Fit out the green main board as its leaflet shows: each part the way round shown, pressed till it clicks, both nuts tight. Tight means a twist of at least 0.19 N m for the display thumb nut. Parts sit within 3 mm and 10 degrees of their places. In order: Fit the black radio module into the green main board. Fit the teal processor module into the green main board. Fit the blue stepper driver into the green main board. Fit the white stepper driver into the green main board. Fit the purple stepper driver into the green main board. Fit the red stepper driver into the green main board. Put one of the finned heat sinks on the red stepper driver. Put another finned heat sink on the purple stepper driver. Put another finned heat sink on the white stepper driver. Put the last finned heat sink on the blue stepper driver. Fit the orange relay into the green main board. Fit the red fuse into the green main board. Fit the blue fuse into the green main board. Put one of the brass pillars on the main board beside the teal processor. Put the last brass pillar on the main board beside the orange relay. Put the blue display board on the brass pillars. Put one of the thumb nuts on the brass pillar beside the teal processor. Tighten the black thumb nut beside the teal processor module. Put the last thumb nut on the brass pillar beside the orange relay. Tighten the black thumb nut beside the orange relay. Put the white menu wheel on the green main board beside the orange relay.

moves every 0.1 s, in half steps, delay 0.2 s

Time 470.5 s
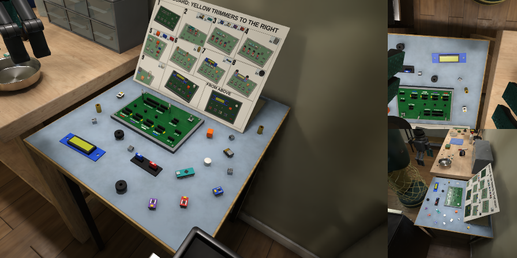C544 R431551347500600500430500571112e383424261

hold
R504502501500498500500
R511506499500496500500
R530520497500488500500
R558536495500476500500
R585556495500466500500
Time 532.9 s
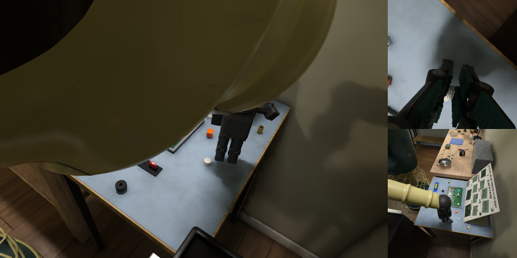C544 R529608345501600501483501401011e483493250

R384498569499524502500e477462568
R386500570500524500500e474462571
R387500568500524500500
R387498568501524503500
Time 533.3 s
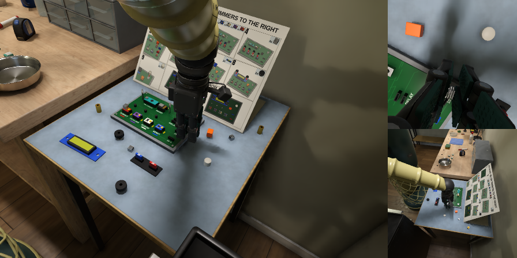C544 R503607362501600500465501406011e479484263

R389498566501522503500
R407500557500518500500e469476568
R430500543500514500500e476486551
R461506524501508503500e487496529
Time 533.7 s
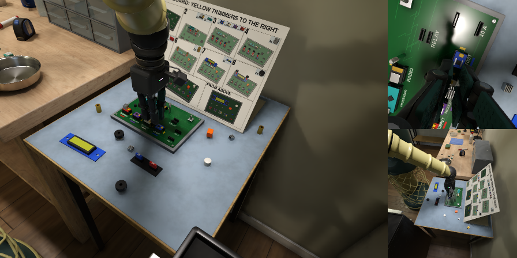C544 R479607376501600500450501413011e471475280

R487510509e498502512
Re504504501
R500502500
hold
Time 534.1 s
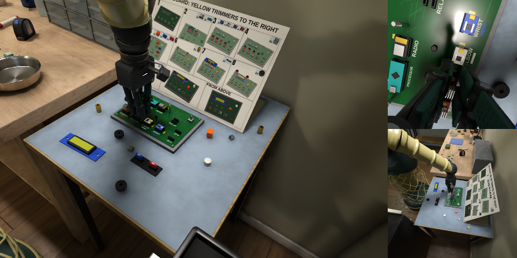C544 R472609381500600500446501416011e467474288

hold
hold
hold
R501500498
hold
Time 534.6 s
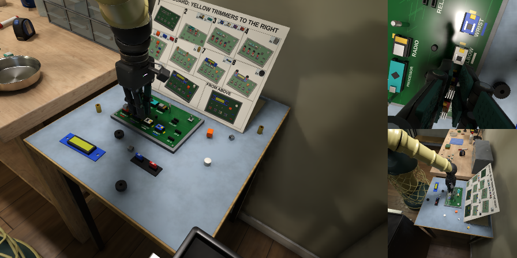C544 R472609381500600501446501416011e468474289

hold
R502500501
hold
R500500500
hold
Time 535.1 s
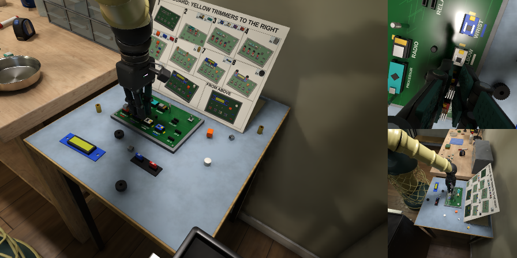C544 R472609380500600501446501416011e468474288

R498502499
hold
R500504500
R500504500
R500506500
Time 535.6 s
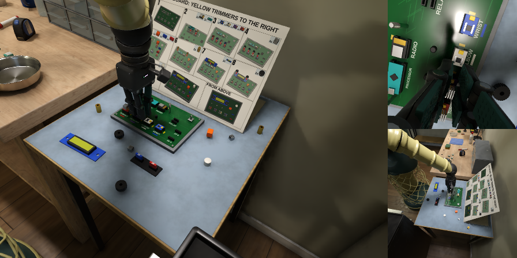C544 R472609380500600501446501416011e468474288

R500506500
R500504500
R500504500
hold
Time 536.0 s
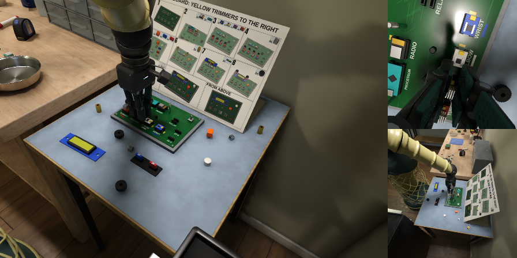C544 R472610380500600501446501416011e468474289

hold
R502502501
R502500501
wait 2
R500498500500500500515
R500498500500500500507
hold
R500500500
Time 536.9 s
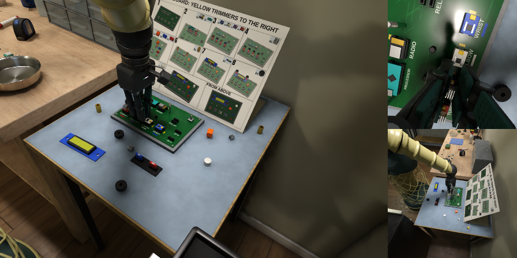C544 R472610380500600501446500416011e468475289

R499490502
R500474500
R497468491
R492478472500502500500
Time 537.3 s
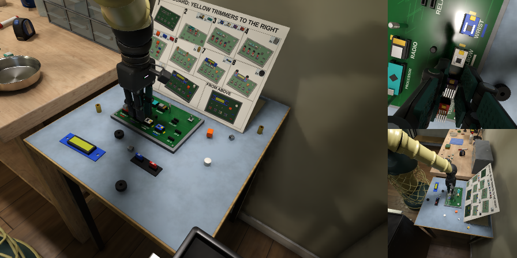C544 R472609380500600501446500416018e468474289

R487490446500506500500e495478455
R482498415500508500500e495472436
R479508406501508498510e492472437
R482524417498506499500
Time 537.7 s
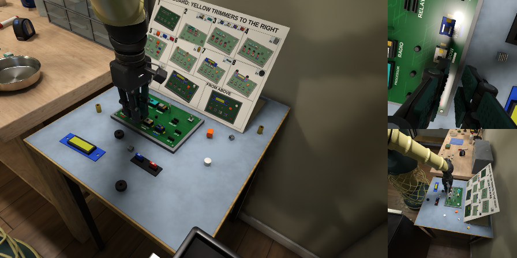C544 R470605372500600501443501418018e467470282

R487534446498504499500
R494532477
R497522495
hold
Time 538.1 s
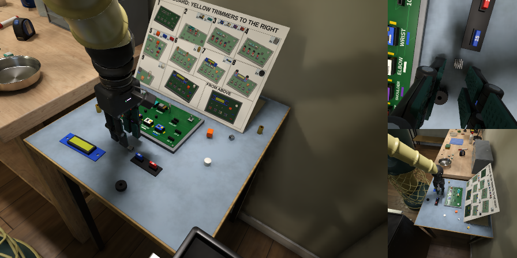C544 R467610357501600501440502420028e466466273

R500502500
hold
hold
R500502500
R500508500
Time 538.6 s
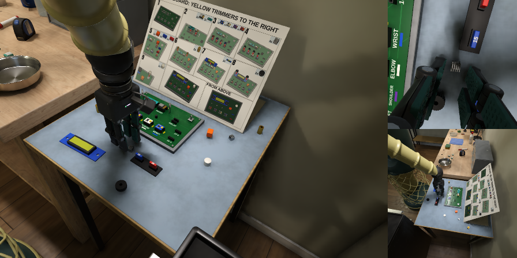C544 R467612356501600501440501420028e466467274

R498516499
R498522499
R500520500
R500512500
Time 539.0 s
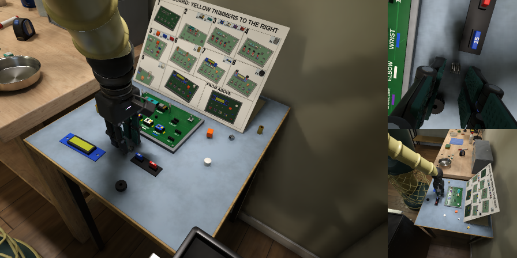C544 R467614356501600501440501420028e466467276

hold
hold
R499500502500500500472
R499500502
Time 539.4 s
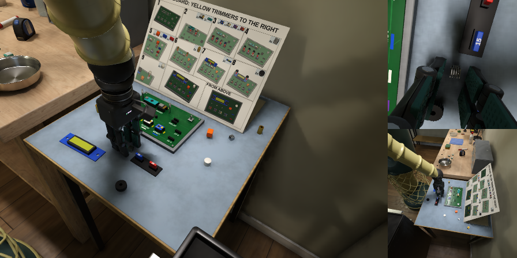C544 R467617356501600501440501420028e467469277

hold
hold
hold
hold
R501476503500510500500
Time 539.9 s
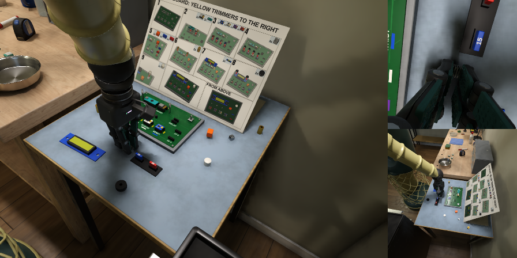C544 R467617356501600501440501420011e467469278

R503454505500526500500
R507450511500554500500e473466500
R511464518500582500500e464464522
R516482524499598502500
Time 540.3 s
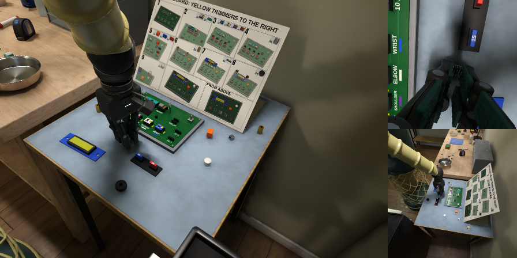C544 R467612357501600501433501425011e465466276

R516494522498602499500
R514498521498604499500
R516498524501604498500e453478565
R516498522501604498500
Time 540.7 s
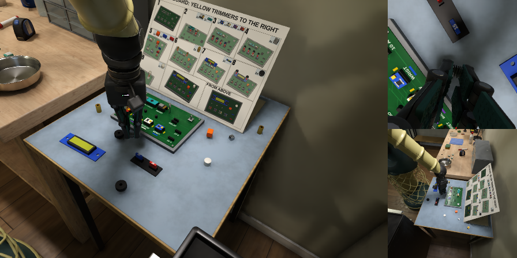C544 R471608362501600499400500493011e456459285

R517500520500604500500
R516500522500604500500
R516498524501604498500
R514498521501606498500
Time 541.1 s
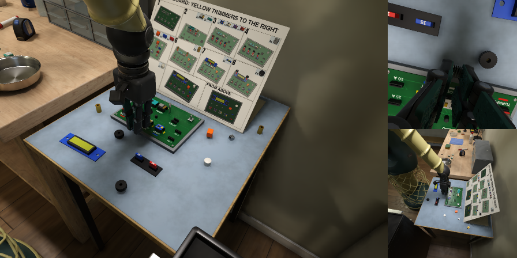C544 R474608366500600499425500566011e446455299

R514498521500606500500e457500558
R516500522500604500500
R518502522500600500500
R513500519501588498500
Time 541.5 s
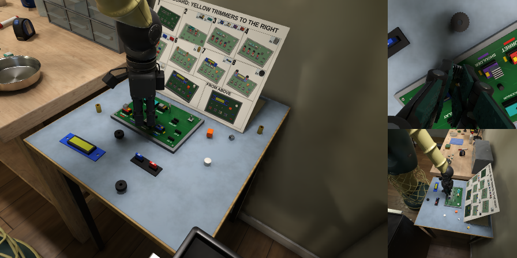C544 R477608370499600499485501599011e435454313

R508500515501570498500
R504504508500540500500
R503510503500514500500
R502508501
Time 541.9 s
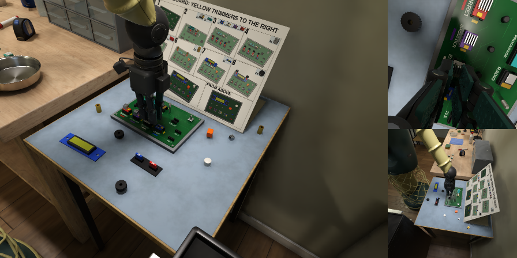C544 R480608374499600500548501588011e427455324

R500504500500500500500
hold
hold
R498500499503500499500
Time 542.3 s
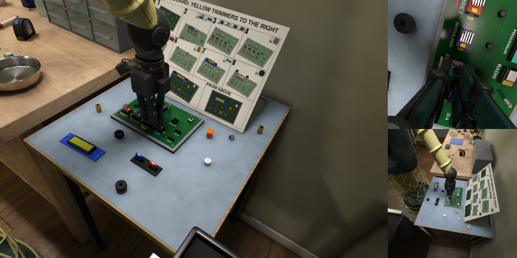C544 R480609375499600499554501584011e427456326

hold
R497502501
R499506502
R500508500
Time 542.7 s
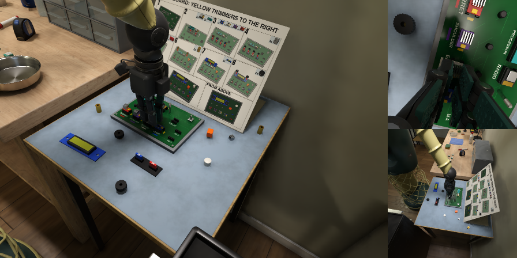C544 R480609375499600501554500584011e427456326

R500506500
R500504500
hold
hold
